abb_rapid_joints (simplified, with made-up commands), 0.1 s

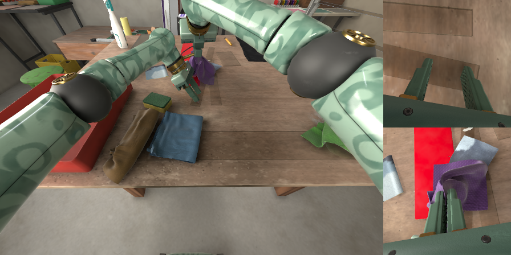R joints 121 -2 -82 44 85 -85 69, 818 -19 159, 68 0 -73, 4 -100 3, 4. L joints 109 -1 -79 29 141 -98 -44, 711 -21 21, -9 -54 -84, -98 19 -1, 41. Torso joints 105. Base. Head 0 50. Camera 262 0 347, 64 0 -77, 0 -100 0
T_ROB_R: MoveAbsJ [121.3,-1.8,-81.9,43.6,84.6,-85.3,69.4], v10, fine, tool0;
T_ROB_R: g_MoveTo 3.8;
T_ROB_L: MoveAbsJ [109.2,-1.0,-79.4,28.8,140.7,-97.9,-43.7], v10, fine, tool0;
T_ROB_L: g_MoveTo 40.8;
Set_torso [104.7];
Set_base [0.0,0.0,0.0];
Set_head [0.1,50.0];

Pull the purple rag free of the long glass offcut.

T_ROB_R: MoveAbsJ [121.3,-2.1,-81.8,42.9,84.6,-85.1,69.0], v30, fine, tool0;
T_ROB_R: g_MoveTo 5.7;
T_ROB_L: MoveAbsJ [108.9,-2.3,-79.5,26.3,140.9,-98.9,-44.2], v100, fine, tool0;
T_ROB_L: g_MoveTo 41.1;
